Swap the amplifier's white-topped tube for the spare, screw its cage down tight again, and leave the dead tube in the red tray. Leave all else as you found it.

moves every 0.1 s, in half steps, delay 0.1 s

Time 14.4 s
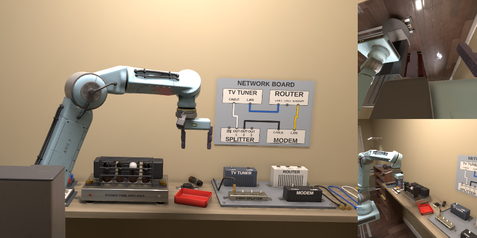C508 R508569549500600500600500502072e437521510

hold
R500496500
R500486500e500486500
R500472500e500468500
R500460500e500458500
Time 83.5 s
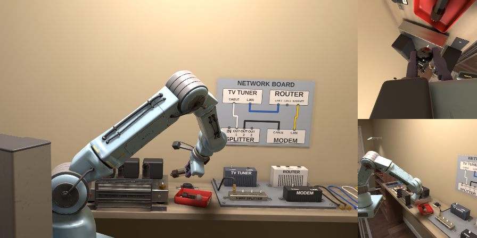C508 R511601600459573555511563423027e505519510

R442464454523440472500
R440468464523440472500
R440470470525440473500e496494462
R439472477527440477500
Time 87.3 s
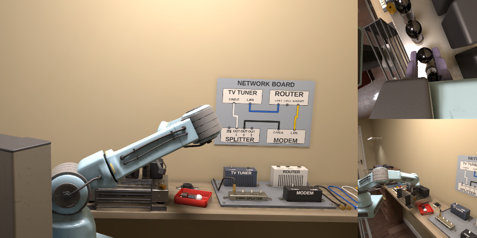C508 R459603603433573517522497598027e518544520

R500518500
R500524500
hold
hold
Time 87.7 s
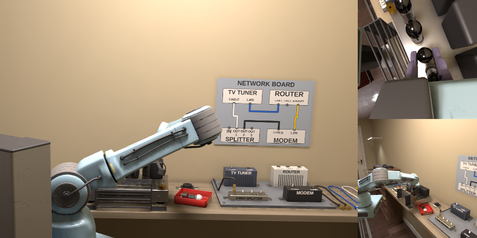C508 R458604603433572518522496598027e519544520

R501516502
R501510502
R501504502
R501498502
hold
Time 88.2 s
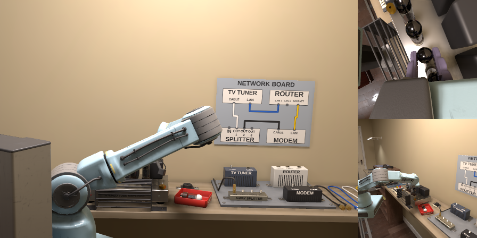C508 R458604603433572518522496598027e518544520

hold
R501498502497500499510
R501498502498500501508
hold
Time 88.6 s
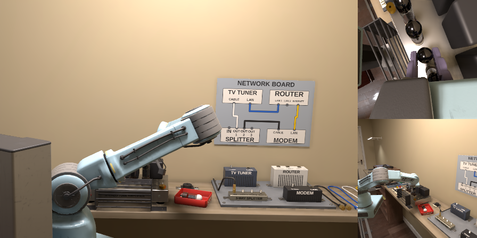C508 R458604603434573517522497598030e518544521

R501498502
R500488500e500498496
R501472497e498488490
R500458496495506498500e491470489
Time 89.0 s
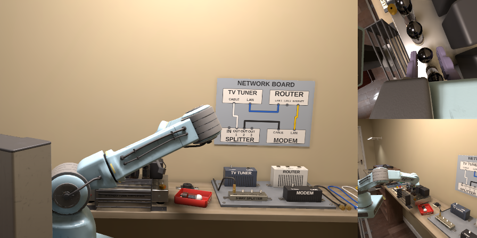C508 R458601602433572517522497598036e518543520

R500452496486516498500
R499454498472528497536
R498462496461542496500
R497472493455552494500
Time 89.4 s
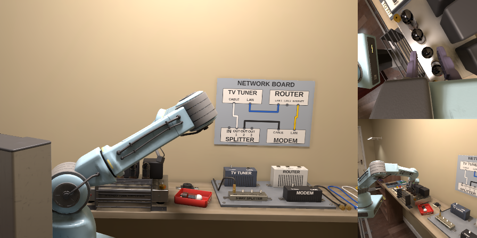C508 R459592602437576516537511592040e514534518

R496478491453558493500
R496482491455558492500
R494488492456560491500
R496494491458562490500
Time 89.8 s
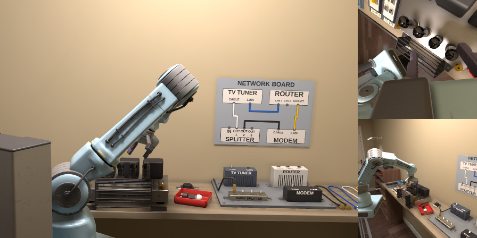C508 R458587599450586513577536553072e496512519

R496500491463562491500
R495504489465562490500
R495508489466564489500
R493512490468564488500
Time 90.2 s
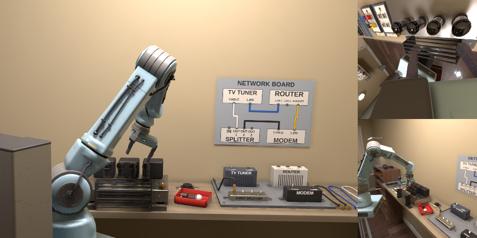C508 R457587597461592510592538507072e484503521

R495518489471566489500e443476515
R497522488475568487500e449482514
R497526488476568487500
R495528489476570487500
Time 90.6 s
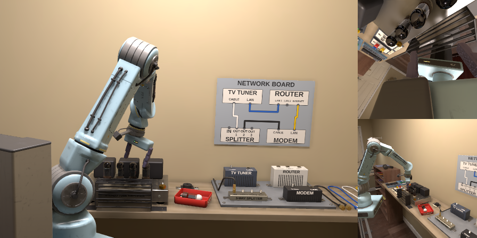C508 R456592595474596507585526454072e471497524

R496532491478570486500
R496536491482570484500
R496536491486570484500
R499534492489568485500
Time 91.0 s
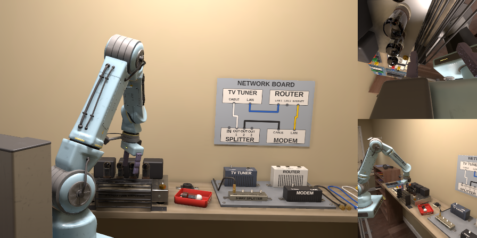C508 R455599593488599502550508414072e460495529

R499532494491566484500
R500526496492554486500
R499516498496536491500
R502506499500518496500
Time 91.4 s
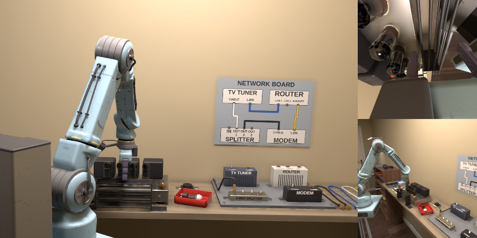C508 R455605592499600499509500400072e452495535

R500502500499506498500
R500500500
R500500500500500500500
hold
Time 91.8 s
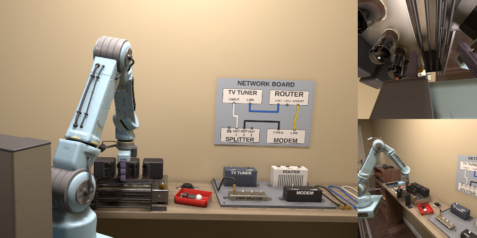C508 R455606592500600499504499400072e451496536

hold
R500518500
R501536497
R501546497
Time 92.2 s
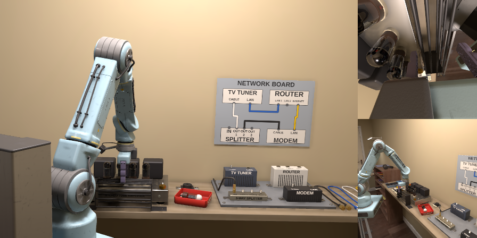C508 R455608591500600499504499400072e451496537

R499544498e515520528
R499536494
R500524489
R499512492
